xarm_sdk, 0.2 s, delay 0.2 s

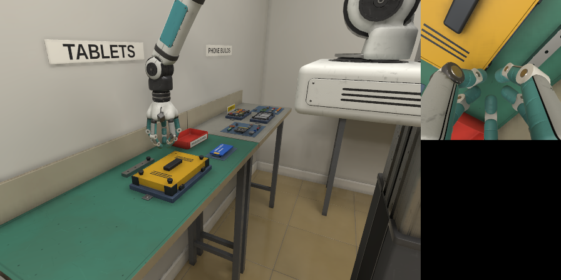R 618 -8 90, 0 0 -100, 95 -31 0, 28, tips 0 -22 146, 21 -7 146, 13 18 147, -13 18 146, -21 -7 146. Base. Camera 105 640 401, 43 -83 -35, -89 -46 1
arm.set_servo_cartesian([618.3, -7.5, 89.7, 179.7, 0.1, 71.7])
arm.set_gripper_position(152)
arm.move_thumb(0.0, -22.1, 146.4)
arm.move_index(21.2, -6.7, 146.5)
arm.move_middle(13.3, 18.2, 146.6)
arm.move_ring(-12.6, 17.7, 146.2)
arm.move_little(-21.2, -6.7, 146.1)
base.move(0.0, 0.0, 0.0)

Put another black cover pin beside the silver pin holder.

arm.set_servo_cartesian([521.4, -25.9, 88.0, 180.0, 0.2, 71.7])
arm.move_thumb(0.0, -22.4, 146.4)
arm.move_index(21.1, -6.7, 146.7)
arm.move_middle(13.3, 18.0, 146.6)
arm.move_ring(-12.8, 17.9, 145.7)
arm.move_little(-21.1, -6.6, 146.0)
base.move(-0.1, 0.1, 0.0)
